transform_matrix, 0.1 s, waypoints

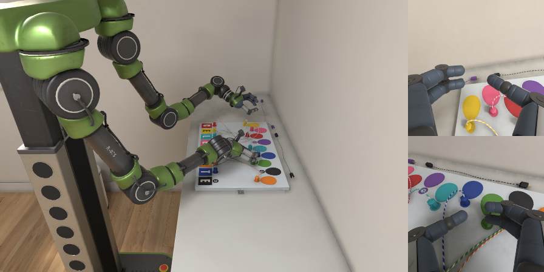R 594 226 913, 81 30 -50, 38 -92 7, 25, tips 0 -21 130, 12 21 131, -12 21 132. L 645 522 1008, 94 8 -34, -3 -96 -29, 33, tips 0 26 130, 12 -25 131, -12 -24 130. Base. Camera 425 -864 1629, -4 87 -50, 100 3 -3
right matrix: 0.443 0.382 0.811 0.594 0.250 -0.921 0.297 0.226 0.861 0.071 -0.504 0.913; gripper: 0.025; thumb: 0.000 -0.021 0.130; index: 0.012 0.021 0.131; middle: -0.012 0.021 0.132
left matrix: 0.346 -0.030 0.938 0.645 -0.286 -0.955 0.075 0.522 0.894 -0.295 -0.339 1.008; gripper: 0.033; thumb: 0.000 0.026 0.130; index: 0.012 -0.025 0.131; middle: -0.012 -0.024 0.130
base: 0.000 0.000 0.000

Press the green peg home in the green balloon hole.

right matrix: 0.441 0.385 0.811 0.584 0.245 -0.921 0.304 0.221 0.863 0.065 -0.500 0.922; gripper: 0.030; thumb: 0.000 -0.022 0.130; middle: -0.012 0.030 0.138
left matrix: 0.296 -0.158 0.942 0.653 -0.465 -0.886 -0.002 0.509 0.835 -0.437 -0.335 1.004; gripper: 0.034; index: 0.012 -0.025 0.130; middle: -0.012 -0.025 0.130
